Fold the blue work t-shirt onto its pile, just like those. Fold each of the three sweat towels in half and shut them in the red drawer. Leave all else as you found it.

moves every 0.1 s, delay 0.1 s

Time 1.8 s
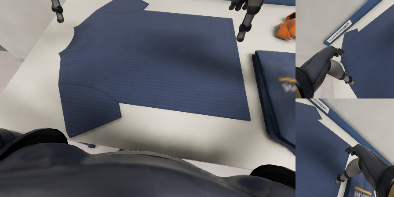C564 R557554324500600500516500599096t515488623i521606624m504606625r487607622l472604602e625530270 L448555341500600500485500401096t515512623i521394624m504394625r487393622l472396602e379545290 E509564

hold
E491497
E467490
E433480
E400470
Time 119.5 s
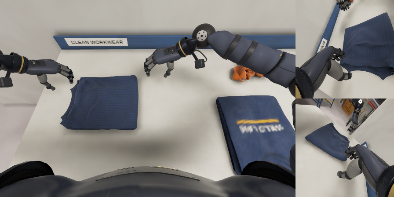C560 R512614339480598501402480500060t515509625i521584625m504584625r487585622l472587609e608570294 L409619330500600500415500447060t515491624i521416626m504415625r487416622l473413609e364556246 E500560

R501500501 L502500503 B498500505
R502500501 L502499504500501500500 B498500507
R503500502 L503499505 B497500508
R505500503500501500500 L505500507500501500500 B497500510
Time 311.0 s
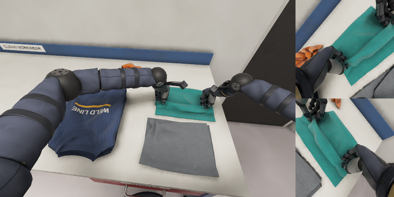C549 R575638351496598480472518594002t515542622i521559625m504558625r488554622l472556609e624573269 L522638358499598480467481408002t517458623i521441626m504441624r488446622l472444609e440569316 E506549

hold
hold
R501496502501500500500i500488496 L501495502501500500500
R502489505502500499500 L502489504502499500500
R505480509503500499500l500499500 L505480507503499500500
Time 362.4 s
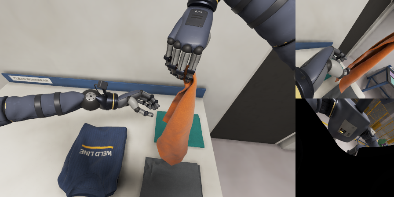C549 R526555311498600495456495410000t517544622i521558625m504554622r487553622l472555609e591543298 L506604321581538456452500412031t515474624i521429625m504427625r488427622l473425609e385570288 E506549

hold
hold
hold
hold
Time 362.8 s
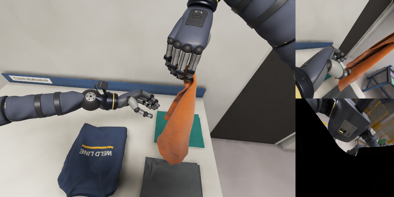C549 R526555311498600495456495410000t517544622i521558625m504554622r487553622l472555609e591543299 L506604320581538455452500412036t515479624i521428625m504428625r488427622l473425609e385570288 E506549

hold
hold
hold
hold
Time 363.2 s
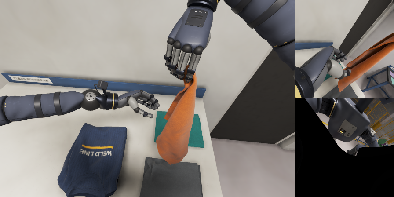C549 R526555311498600495456495410000t517544622i521558625m504554622r487553622l472555609e591543298 L506604320581538455452500412036t515479624i521428625m504428625r488427622l473425609e385570288 E506549

hold
hold
hold
hold
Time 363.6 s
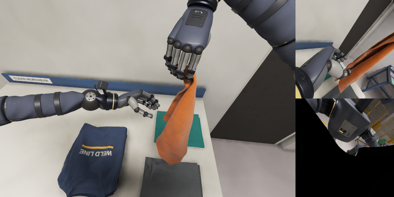C549 R526555311498600495456495410000t517544622i521558625m504554622r487553622l472555609e591543298 L506604320581538455452500412036t515479624i521428625m504428625r488427622l473425609e385570288 E506549

hold
hold
hold
hold
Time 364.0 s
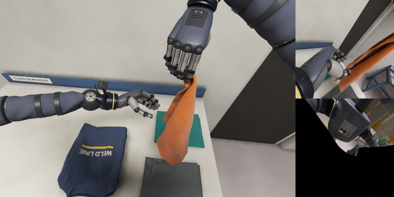C549 R526555311498600495456495410000t517544622i521558625m504554622r487553622l472555609e591543298 L506604320581538455452500412036t515479624i521428625m504428625r488427622l473425609e385570288 E506549

hold
hold
hold
hold
hold
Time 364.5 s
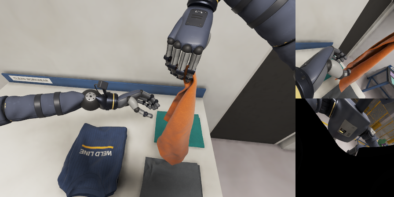C549 R526555311498600495456495410000t517544622i521558625m504554622r487553622l472555609e591543298 L506604320581538455452500412036t515479624i521428625m504428625r488427622l473425609e385570288 E506549

hold
hold
hold
hold
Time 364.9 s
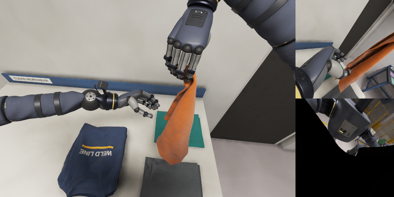C549 R526555311498600495456495410000t517544622i521558625m504554622r487553622l472555609e591543298 L506604320581538455452500412036t515479624i521428625m504428625r488427622l473425609e385570288 E506549

hold
hold
hold
hold
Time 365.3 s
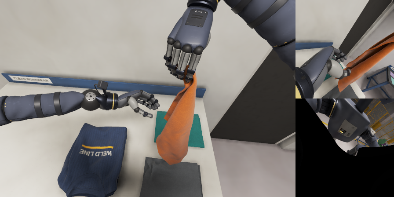C549 R526555311498600495456495410000t517544622i521558625m504554622r487553622l472555609e591543298 L506604320581538455452500412036t515479624i521428625m504428625r488427622l473425609e385570288 E506549

hold
L501500501t500497499r500501500l500501500
L503501502t500492499i500503500m500501500r500504500l500503500
L506503502500499500500t500499500i499500500m500499500
L509504502t500494499i500503500m500502500r500505500l500504500
L511504502500498500500t500500501m500503500
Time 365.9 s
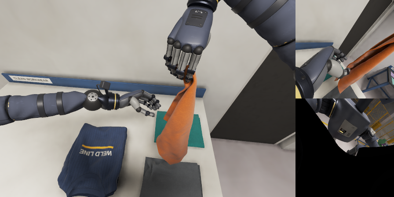C549 R526555311498600495456495410000t517544622i521558625m504554622r487553622l472555609e591543299 L509606321582538456453500412031t515475624i521429625m504428625r488431622l473428610e387571290 E506549

L511505500t500497500i500504500m500504500r500504500l500505500
L511505499500499500500i500504500m500504500
L511505498500499500500t500498500i500504500m500504500
L512505497i500501500m501500500
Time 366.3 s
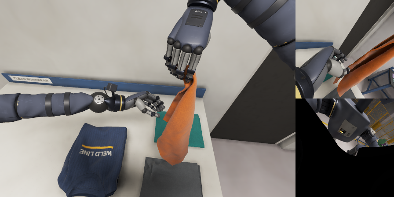C549 R526555311498600495456495410000t517544622i521558625m504554622r487553622l472555609e591543298 L513608322582538457454500411025t515472624i521433625m504433625r488435622l473433610e389571293 E506549

L512506495t501491498i500503499m500501499
L512505494t500498500i500501500m500501500
L511504493t500491498i500505499m500503500
L508504494t499504501i500500501m500501501
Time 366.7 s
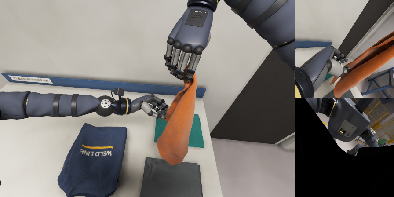C549 R526555311498600495456495410000t517544622i521558625m504554622r487553622l472555609e591543298 L518610319582538458454500411018t516467623i521436625m504434625r488435622l473433610e394570297 E506549

L505502496t500497500i500501500r500504500l500504500
L503501498t500506502i500498501m500500501r500501500l500500499
Lt500504501m500501500l500499500
Lr500498500
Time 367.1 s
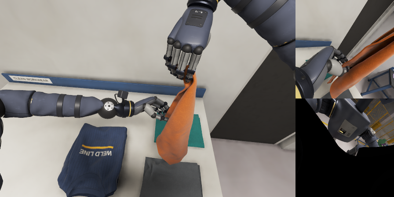C549 R526555311498600495456495410000t517544622i521558625m504554622r487553622l472555609e591543298 L520611318582538458454500411019t515469624i521436625m504435626r488436622l473434609e396569299 E506549

Ll500499500
Lt500496500i500504500m500504500r500503500l500504500
L500500499t500493498i500504499m500502499
L501500499t500496500i500504500m500503500l500503500
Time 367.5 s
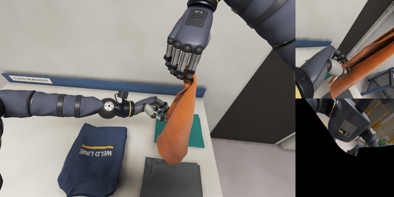C549 R526555311498600495456495410000t517544622i521558625m504554622r487553622l472555609e591543298 L520611318582538458455500411015t515468624i521438625m504438625r488438622l472436609e396569299 E506549

Lt500496500i500505500m500505500r500505500l500505500
Lm500504501r500505500l500505500
Lt500496500i500506500m500505500r500505500l500505500
Lt500496500i500506500m500505500r500505500l500506500
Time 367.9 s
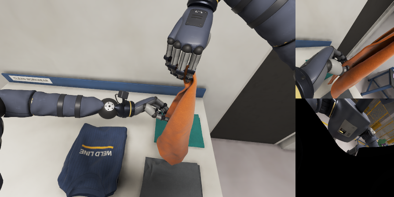C549 R526555311498600495456495410000t517544622i521558625m504554622r487553622l472555609e591543298 L520611318582538458455500411006t515464624i521443626m504443626r488443622l472441609e396569299 E506549

Lt500496500i500506500m500506500r500505500l500506500
Lt500495500i500507499m500506500r500505500l500506500
Lt500493499i500508498m500506499r500505500l501506500
Lt500496499m500507499r500505500
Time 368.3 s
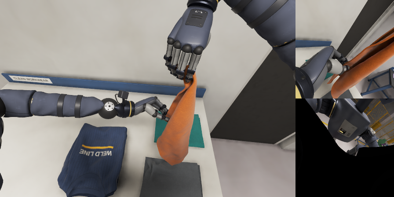C549 R526555311498600495456495410000t517544622i521558625m504554622r487553622l472555609e591543298 L520611318582538458455500411002t515464626i522447626m504448626r487449622l472449610e396569299 E506549

Lt501485496i499509497m500505498r500504500
Lt502475491i498514495m501507496
Lt503467486i497518492m501508494
Lm501508495
